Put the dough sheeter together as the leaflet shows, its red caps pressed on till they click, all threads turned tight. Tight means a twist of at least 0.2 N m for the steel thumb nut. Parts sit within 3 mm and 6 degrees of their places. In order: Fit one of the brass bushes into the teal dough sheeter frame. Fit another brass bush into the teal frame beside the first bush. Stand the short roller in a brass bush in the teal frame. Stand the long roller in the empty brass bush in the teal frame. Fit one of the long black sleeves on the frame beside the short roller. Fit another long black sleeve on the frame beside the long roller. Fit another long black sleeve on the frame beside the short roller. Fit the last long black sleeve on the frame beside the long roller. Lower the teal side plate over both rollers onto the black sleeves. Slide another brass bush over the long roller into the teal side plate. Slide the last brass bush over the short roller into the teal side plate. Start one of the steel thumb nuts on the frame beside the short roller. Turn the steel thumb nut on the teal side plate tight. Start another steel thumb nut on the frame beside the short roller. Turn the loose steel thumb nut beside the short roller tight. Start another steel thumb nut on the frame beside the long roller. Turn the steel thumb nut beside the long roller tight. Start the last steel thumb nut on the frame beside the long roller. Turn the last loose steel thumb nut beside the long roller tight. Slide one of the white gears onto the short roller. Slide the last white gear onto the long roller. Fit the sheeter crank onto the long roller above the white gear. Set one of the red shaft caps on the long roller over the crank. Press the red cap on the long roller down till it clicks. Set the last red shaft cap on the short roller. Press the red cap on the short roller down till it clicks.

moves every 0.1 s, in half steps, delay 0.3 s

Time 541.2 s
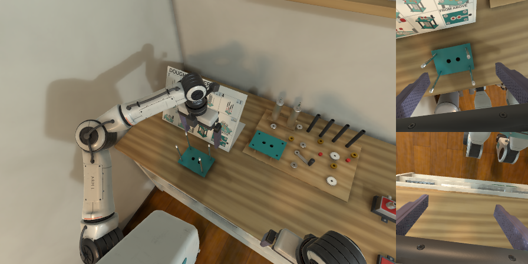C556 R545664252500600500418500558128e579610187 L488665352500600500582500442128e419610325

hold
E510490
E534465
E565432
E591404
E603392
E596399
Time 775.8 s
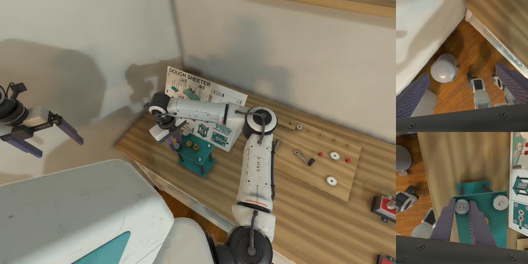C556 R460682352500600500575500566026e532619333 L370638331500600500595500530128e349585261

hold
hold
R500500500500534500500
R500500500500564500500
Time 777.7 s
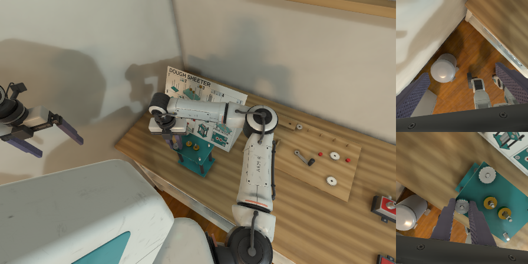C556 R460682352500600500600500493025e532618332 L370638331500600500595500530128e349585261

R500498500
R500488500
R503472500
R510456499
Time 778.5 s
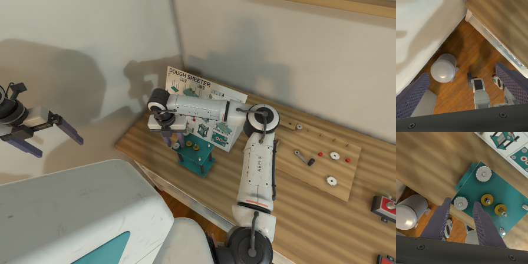C556 R461674352500600500600500492043e534614331 L370638331500600500595500530128e349585261

R603488508501512499500
R603500514501512499500
R604506518501510499500
R604512521503510497500e568514453
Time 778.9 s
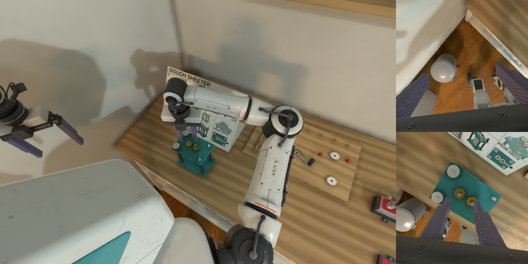C556 R480666353500600502599500485043e552614324 L370638331500600500595500530128e349585261

R600518525504512499500e560512453
R597520528503512497500
R598524532503512497500
R596528533503510497500
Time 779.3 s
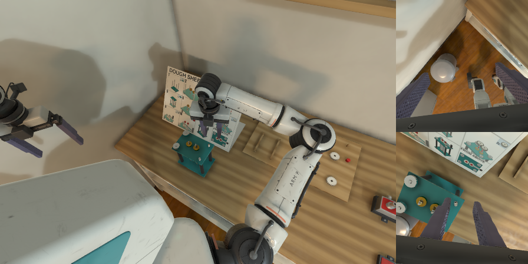C556 R503668357501600505597500477043e567617314 L370638331500600500595500530128e349585261

R595530537503510497500
R592532540504512499500
R589534543504512499500
R588536544503512497500
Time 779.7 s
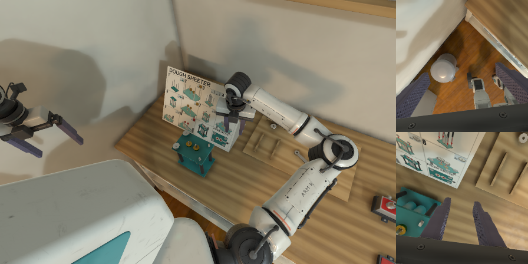C556 R522673363502600506595500469043e574621307 L370638331500600500595500530128e349585261

R585540547503510497500
R582544550504510499500
R579546552504512499500
R576548555504512496500e487504515
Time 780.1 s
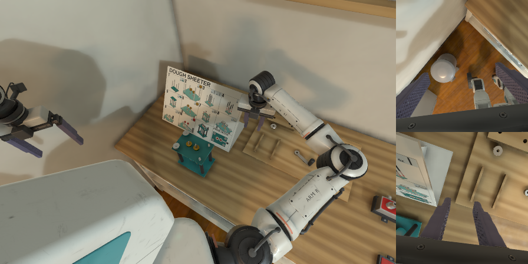C556 R545682374504600508592500460043e578625302 L370638331500600500595500530128e349585261

R570554555504510496500e482504522
R565560555506510497500e476508530
R559564552504510499500e470514536
R541562541503506497500e468520533
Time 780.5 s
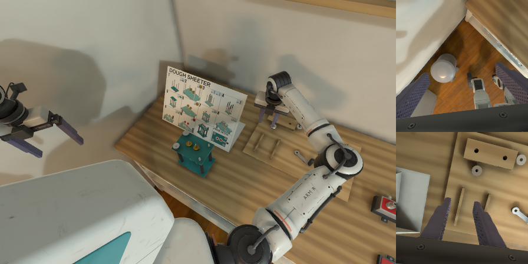C556 R563693385506599510588500452043e575626306 L370638331500600500595500530128e349585261

R524556529503504497500
R509542516
R501528507
R498516504
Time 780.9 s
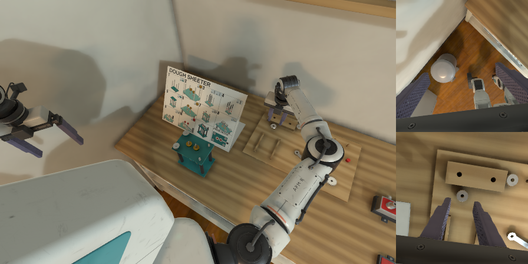C556 R574705394507599511585500447043e570629312 L370638331500600500595500530128e349585261

hold
hold
hold
R499510499
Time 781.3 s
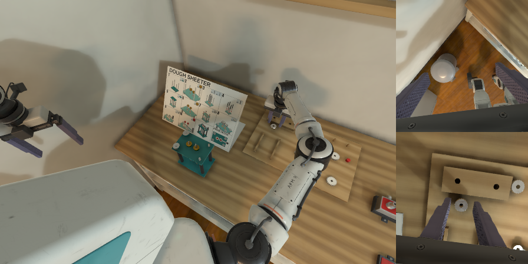C556 R575712396508599511584500446043e568632314 L370638331500600500595500530128e349585261

R497522497
R500526497
R500522500
R500516500
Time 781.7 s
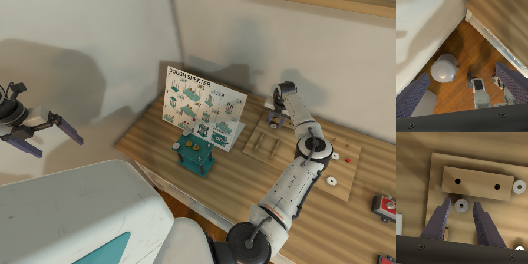C556 R575714396508599512584500446043e568632314 L370638331500600500595500530128e349585261

R500510500
R500504500
hold
hold
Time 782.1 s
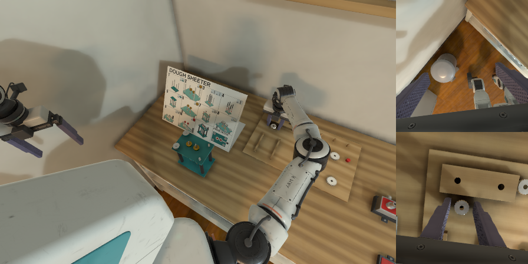C556 R575718396508599512584500446043e567634315 L370638331500600500595500530128e349585261

hold
R500500500500500500460
R500500500500500500460
R500500500500500500460
hold
R500500500500500500466
hold
R500492500
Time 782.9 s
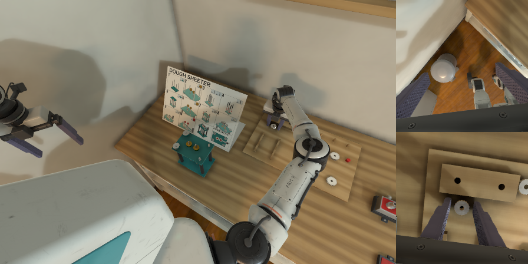C556 R575718396508599512584500446034e567634315 L370638331500600500595500530128e349585261

R500480500
R496462498500496500500
R489446494500490500500
R478436488500480500500
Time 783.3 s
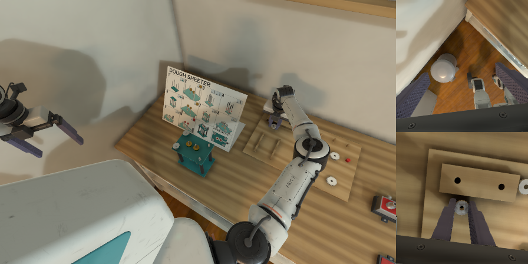C556 R575718396508599512584500446024e567634315 L370638331500600500595500530128e349585261

R465432480499470501500
R456436473499466501500
R450444470500464500500
R444450470499462501500
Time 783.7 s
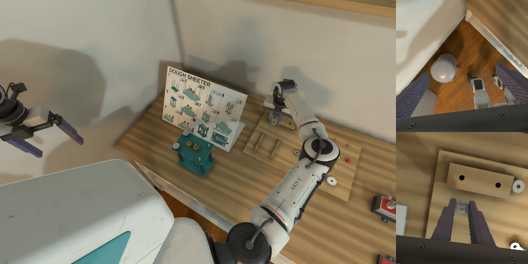C556 R571705394506599513590500457024e572629310 L370638331500600500595500530128e349585261

R443454468499462501500
R442458467499464501500
R439462464499464501500
R436466464499464501500
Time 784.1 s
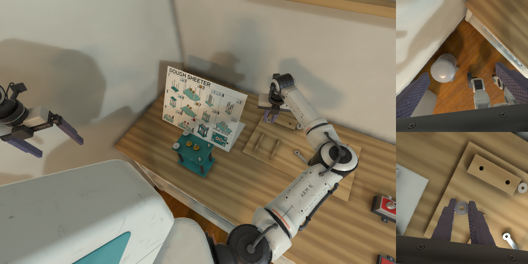C556 R561693388503599514598500480024e576626305 L370638331500600500595500530128e349585261

R436466464500464500500
R436468464499464499500
R435470462499462501500
R433474461499462501500e497490503
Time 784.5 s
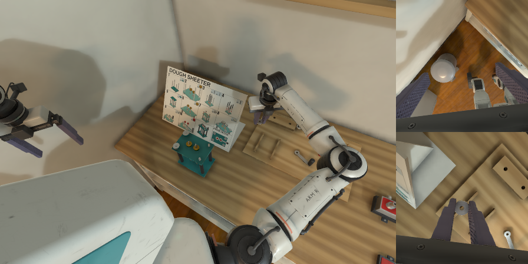C556 R548685380499599514600500509024e578625302 L370638331500600500595500530128e349585261

R433476461499464501500e496486504
R433476461499464501500
R433478461499464501500
R433480461499462501500
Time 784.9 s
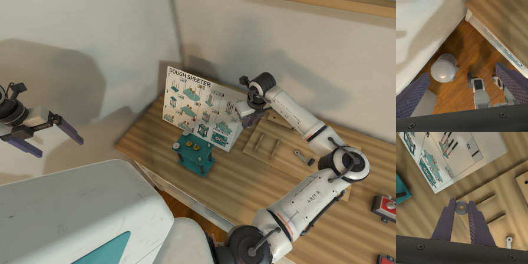C556 R533678372495599514593499537024e579624302 L370638331500600500595500530128e349585261

R432484459500462500500
R431486458500464500500
R429488459499464501500
R432494459499468501500
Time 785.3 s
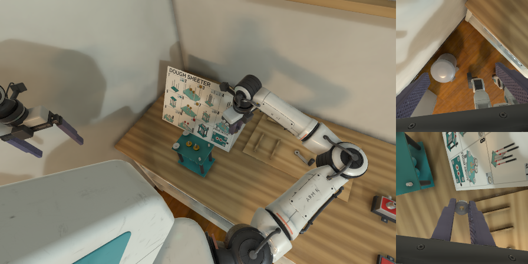C556 R519673363491599511579500562024e577622304 L370638331500600500595500530128e349585261

R439504464500476500500
R454512474500486500500
R476518486499494501500
R492518494
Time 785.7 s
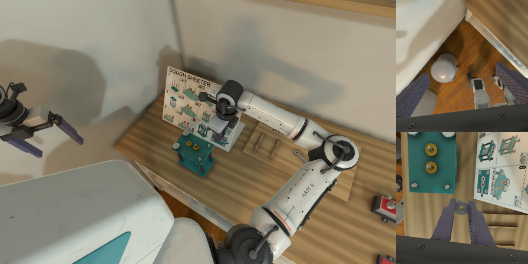C556 R503671354489599508559500581024e573620309 L370638331500600500595500530128e349585261

hold
hold
hold
R494502505
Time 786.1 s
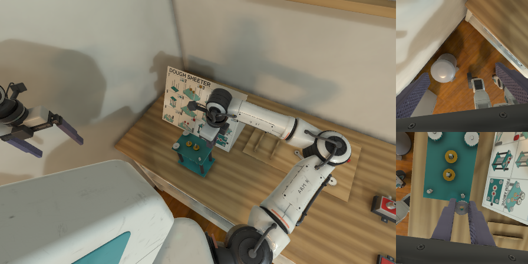C556 R497674350488599507553500585024e570621311 L370638331500600500595500530128e349585261

R490504510
R485506511e488492511
R485506511
R490506507
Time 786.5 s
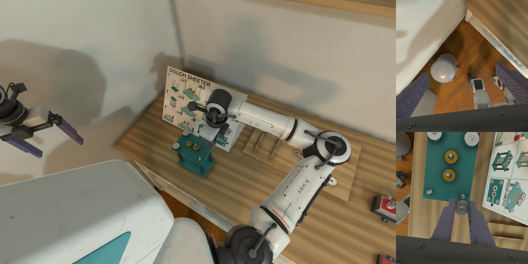C556 R496675351488599507554500584024e569621312 L370638331500600500595500530128e349585261

R496510504
R499510501
R500510500
R500512500
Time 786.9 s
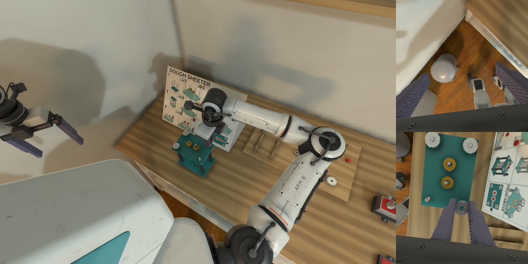C556 R493676352488599507554500584024e568620314 L370638331500600500595500530128e349585261

R500512500
R500512500
R500510500
hold
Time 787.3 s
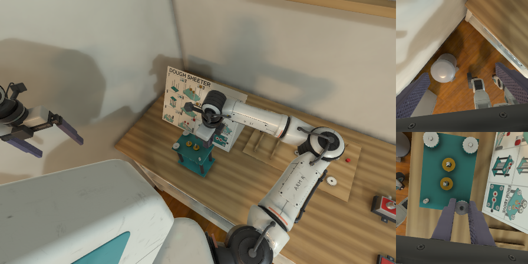C556 R493679353488599507554500584024e568621314 L370638331500600500595500530128e349585261

hold
R500502500500500500512
hold
hold
hold
